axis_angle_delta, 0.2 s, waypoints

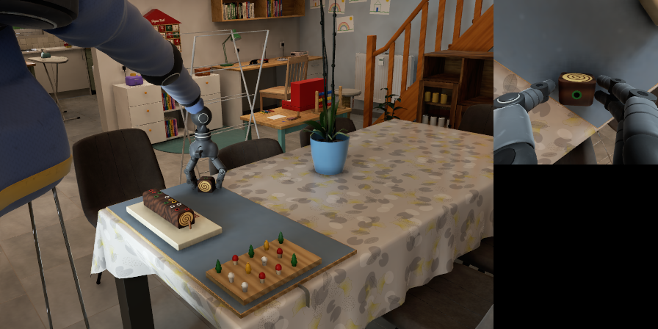R 991 10 44, 0 0 -100, -12 99 0, 74, tips 0 -49 177, 15 47 178, -15 47 178. Camera -398 -737 670, 87 36 -34, 37 -93 -4

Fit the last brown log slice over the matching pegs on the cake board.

position: 0.0 0.1 0.0; rotation: 0.22 -0.96 0.14 0.2; gripper: 7.1; thumb: 0.0 0.2 0.0; index: 0.0 -0.2 0.0; middle: 0.0 -0.2 0.0
